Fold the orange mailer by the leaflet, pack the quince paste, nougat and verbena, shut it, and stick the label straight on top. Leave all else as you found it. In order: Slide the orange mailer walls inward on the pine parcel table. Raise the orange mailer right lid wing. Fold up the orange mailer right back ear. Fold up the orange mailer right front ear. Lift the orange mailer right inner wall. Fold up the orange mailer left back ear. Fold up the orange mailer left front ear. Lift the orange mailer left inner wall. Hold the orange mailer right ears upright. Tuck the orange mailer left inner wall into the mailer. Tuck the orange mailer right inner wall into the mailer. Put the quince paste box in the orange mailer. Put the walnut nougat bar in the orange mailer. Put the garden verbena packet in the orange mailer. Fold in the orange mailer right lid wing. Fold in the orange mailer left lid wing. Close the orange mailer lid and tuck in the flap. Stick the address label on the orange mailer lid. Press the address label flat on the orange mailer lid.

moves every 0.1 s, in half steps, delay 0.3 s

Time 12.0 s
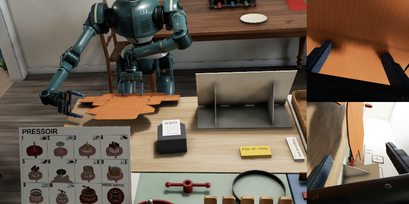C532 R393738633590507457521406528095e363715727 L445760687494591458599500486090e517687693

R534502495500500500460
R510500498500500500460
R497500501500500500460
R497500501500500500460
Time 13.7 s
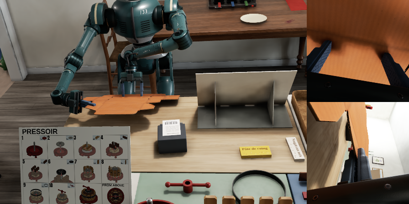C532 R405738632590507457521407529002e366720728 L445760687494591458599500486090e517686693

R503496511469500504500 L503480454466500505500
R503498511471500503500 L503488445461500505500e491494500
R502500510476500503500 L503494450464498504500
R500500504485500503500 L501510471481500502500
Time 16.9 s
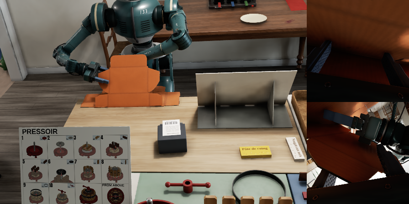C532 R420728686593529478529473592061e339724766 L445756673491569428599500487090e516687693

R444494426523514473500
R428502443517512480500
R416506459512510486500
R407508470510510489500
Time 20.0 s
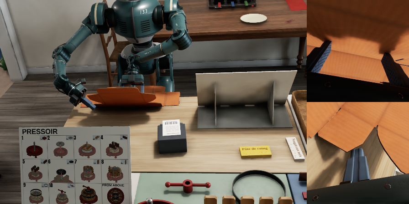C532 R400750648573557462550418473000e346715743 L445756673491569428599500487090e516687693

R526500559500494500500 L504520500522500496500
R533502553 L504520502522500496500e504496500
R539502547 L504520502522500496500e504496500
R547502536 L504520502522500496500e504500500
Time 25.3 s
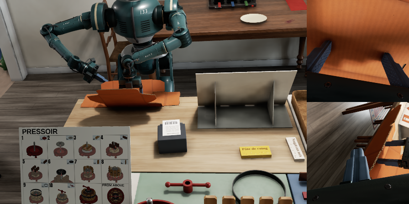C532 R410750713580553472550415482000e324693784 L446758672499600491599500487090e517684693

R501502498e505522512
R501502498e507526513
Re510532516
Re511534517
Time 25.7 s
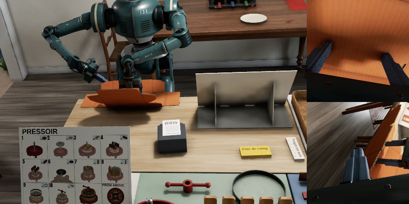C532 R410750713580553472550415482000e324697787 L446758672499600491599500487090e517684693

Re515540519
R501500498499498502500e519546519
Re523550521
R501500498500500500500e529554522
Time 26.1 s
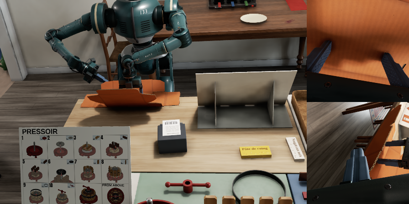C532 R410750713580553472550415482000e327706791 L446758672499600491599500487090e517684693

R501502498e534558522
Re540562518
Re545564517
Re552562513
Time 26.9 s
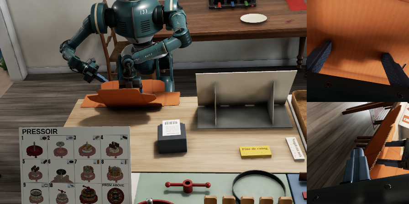C532 R410750712580554472551416482000e344731798 L446758672499600491599500487090e517684693

R517498432501486507500e516510405 L501522503500502500500
R532500442501484507500
R546502454502486505500
R556504466502490505500
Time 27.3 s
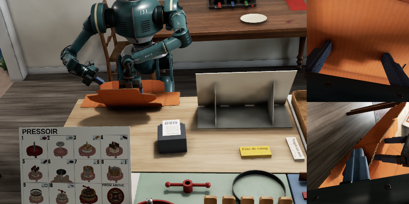C532 R411749700579558480556418486000e345734783 L446758672499600491599500487090e517684693

R536500483
R471494512500510500500
R412492535498520499500
R394496549499524497500e452474610
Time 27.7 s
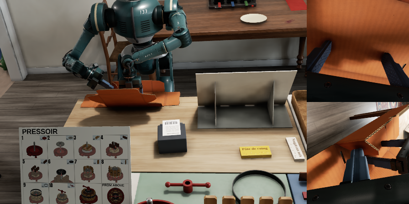C532 R421749691578562489561421491000e352736764 L446758672499600490599500487090e517684693

R404502550497526492500e473482621
R424510551494532486500e504498631
R438516551493536483500e549528631
R444528547492536485500e576538618
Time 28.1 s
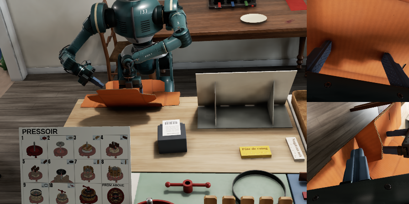C532 R401747701576559474556419481000e343731786 L446758672499600490599500487090e517684693

R452556536493530487500e574528592
R465576516496520491500
R484572483498510495500 L501522503503504499500
R497556453
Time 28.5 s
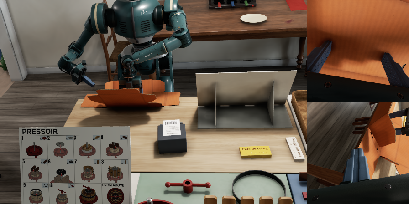C532 R388754711573549451541413474000e355737812 L446758672499600490599500487090e517684693

R504530432
R505500430
R502460458504502505500
R502428488507500508500
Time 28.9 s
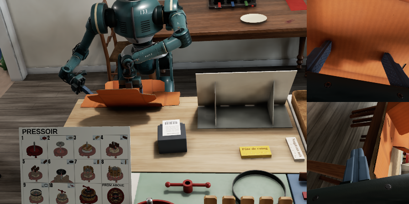C532 R387766703572546448538411473000e359742805 L445758672499600491599500487090e517684693

R509414496508496511500
R520414497507494513500
R532418494507490513500
R537428494508490511500
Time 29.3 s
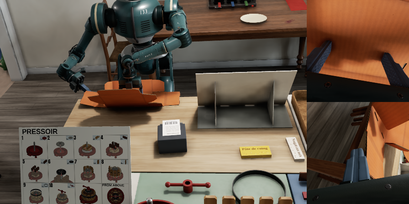C532 R388753698570552451543415470000e352738798 L445758672499600490599500487090e517684693

R522460496
R507488499502498501500
hold
hold
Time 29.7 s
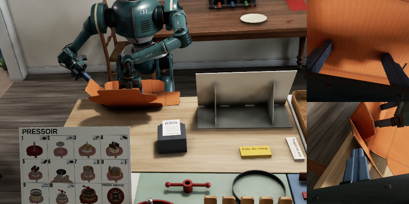C532 R394739697568560458551420469000e345734790 L445758672499600491599500487090e517684693

R530476495503494504500e500498466
R559454490506488510500e495492427
R573454486507488513500e498488409
R577464486507488513500e509492405
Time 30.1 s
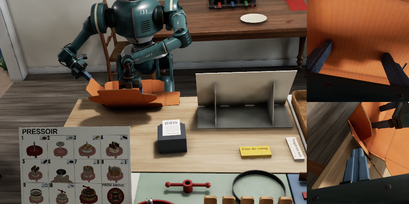C532 R397736697568561460552421469000e344733785 L445758672499600490599500487090e517684693

R582476486505488512500e525498405
R577482486505488512500
R542454493507488517500
R506426497509488525540 L503514506502502501460
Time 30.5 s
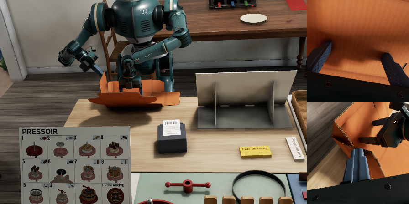C532 R412728694566569469562427471000e344731769 L445758672499600490599500487090e517684693

R507452481508488536540e509422396 L503474508502502501460
R528492463508488545540e522414397 L504428509503502499460
R536510456506488548540e537412402 L507398504500502500460
R537514454506486550540e549412410 L514402503501500503460
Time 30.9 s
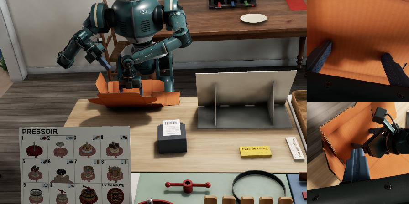C532 R420717691553583480579444474007e350720742 L446756672499600491599500487080e518683693

R533518458506486550540e556414423 L536422496502490514460
R531524462505488547540e561416435 L561440487502482526460
R532534469503492538540e553434453 L588464478503474538460
R529546474501494523537e542458470 L605484471504466549464
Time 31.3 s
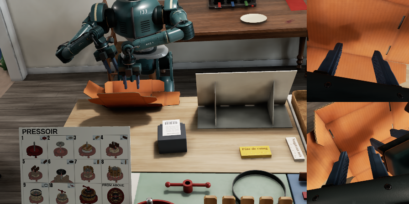C532 R429720682519598489596480481043e360700722 L450736672495599491599504489044e526673694

R524560481501496512500e527494487 L612496466505464552500
R520570488 L609502460505464552500
R519578494 L582512441500472543500
R516582495 L555524425496482534500
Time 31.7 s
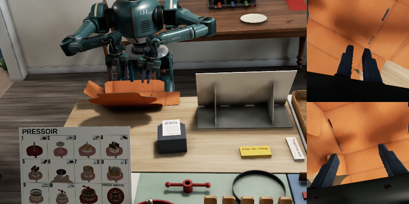C532 R435730676498600492599501486079e370691714 L472730666464592489592538513008e559678707

R516582495 L525534414493490526500
R515578497 L506542411493492521500
R510560498 L488544431493498517500
R505544498 L476548456495502513500e467530476
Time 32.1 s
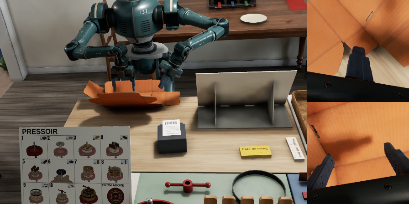C532 R439748675498600492599501486089e373700715 L485735651442579480575562525000e569687716

R503532499 L466550471495504509500
R500524500 L465548477496504507500
R497520501 L478530486
hold
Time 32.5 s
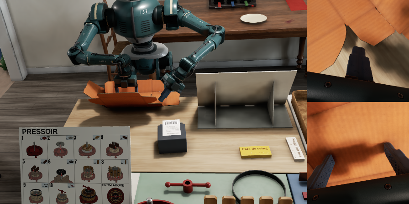C532 R441758674499600491599500486089e375705716 L480745639433571478567570522000e561694711

hold
hold
hold
hold
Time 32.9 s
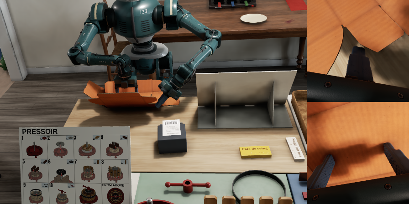C532 R441758674499600491599500486089e375705716 L478749638432570478566572521000e559697710

hold
L501504498
hold
L499502497
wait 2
Le499510502
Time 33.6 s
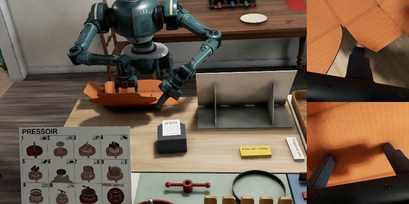C532 R441758674499600491599500486089e375705716 L478749638432570478566572521000e559697710

Re500500500 Le498526508
Le496538512
Le494542512
Le490542511
Le487542511
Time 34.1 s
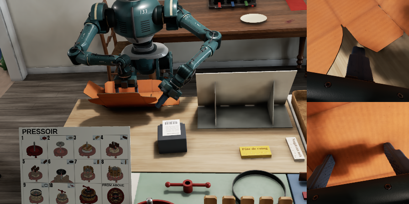C532 R441758674499600491599500486089e375704716 L478749638432570478566572521000e558700710

Le485544512
Le481544510
Le478542511
Le474542511
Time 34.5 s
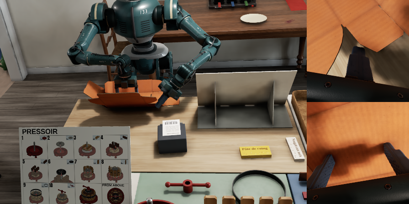C532 R441758674499600491599500486089e375704716 L478749638432570478566572521000e556709713

Le469542511
Le468542510
Le463540510
Le459538510
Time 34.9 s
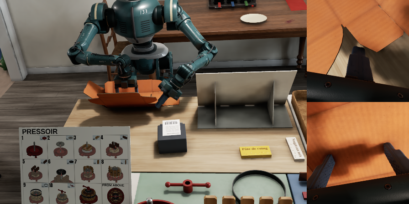C532 R441758674499600491599500486089e375704716 L478749638432570478566572521000e549721716

Le457536509
L502504514497504505500e474536520
R497520501502500501500 L502502539494510515500e502536539
R497520501502498501500 L501500555494512520500
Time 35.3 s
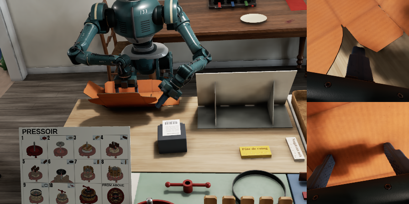C532 R441758674499600491599500486089e375704716 L478749638432569478566572521000e543727717

L496506563497514519500
L486506562501510512500
R500520500500496500500 L479498554500504504500
L465500550
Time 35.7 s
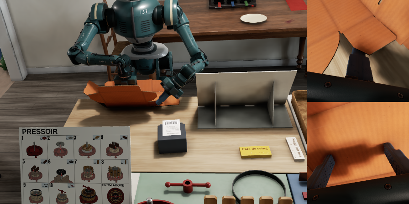C532 R441758674499600491599500487089e375704716 L478748647423561480559580514000e543737727

R500522500499494502500 L453500539
L446500526
R499522502502494501500 L442502517
L485496512
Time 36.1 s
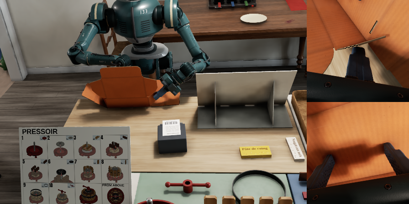C532 R441758674499600491599500487089e375704716 L473748658420558482556582512000e544740734

R499522502 L554488510
L595488516
L598490528500502500500
L586498551500508500500
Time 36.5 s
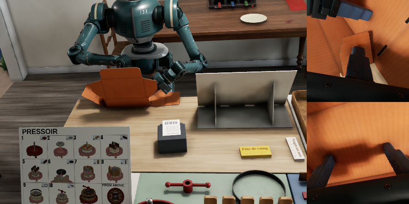C532 R441758674499600491599500489089e375704716 L466747662420558482556582512000e542742734

L572506578502514501500
L557514599501514503500
L535518611501512503500e538498605
L511516609500508504500e520502605
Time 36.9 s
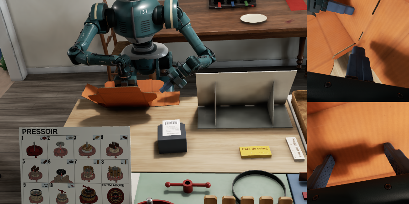C532 R441758674499600491599500489089e375704716 L488745672420558485557582510000e559738748

L486516601500504504500e505502599
L461514575500500504500
L443508540500500504500
L447504497502504501500
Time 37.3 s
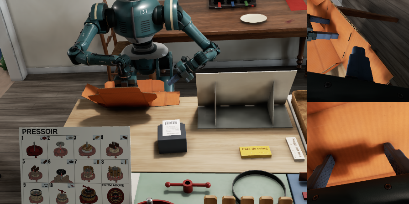C532 R441758674499600491599500489089e375704716 L494748695417555490555583506000e564738771

L469500455501510494500
L483498433502514492500
L480496431502516492500
L466496440501516494500
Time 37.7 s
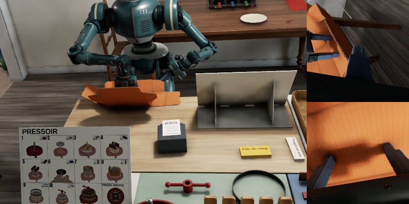C532 R441758674499600491599500489089e375704716 L484749702416554491553584505000e561740772

L452496453499516493500
L442498468499514493500
L435498482500508496500
L480498494499498497500
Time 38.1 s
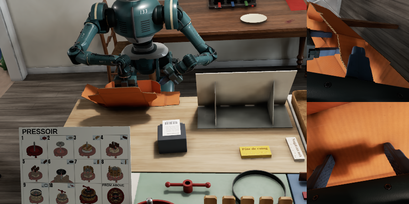C532 R441758674499600491599500489089e375704716 L479748689419559501559581499000e557740750

L557496503500488500500e535498536
L607498511501480503500e563490573
L614500519500476504500e567484596
L605508527497468510500e553488620
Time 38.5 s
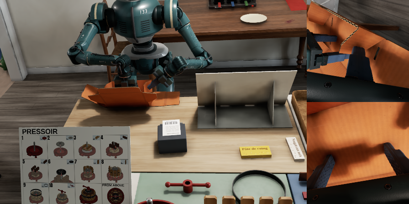C532 R441758674499600491599500489089e375704716 L471747685422562505562578496000e553740743

L589516537495462518500e508516646
L581524540496460521500e469526651
L566548530498466517500e458518625
L547574518498476512500
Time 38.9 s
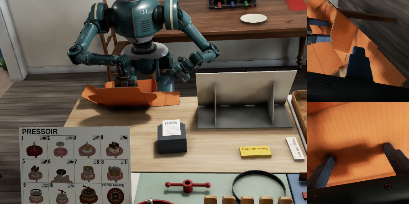C532 R441758674499600491599500489089e375704716 L492748689420559490558581506000e563738760

L526560507499486506500
L508526502
hold
hold
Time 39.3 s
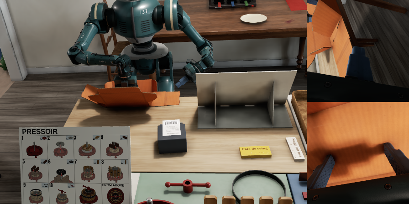C532 R441758674499600491599500489089e375704716 L507758696418547468544588517000e555742787

L494522477
L486540452
L480530434
L480504431
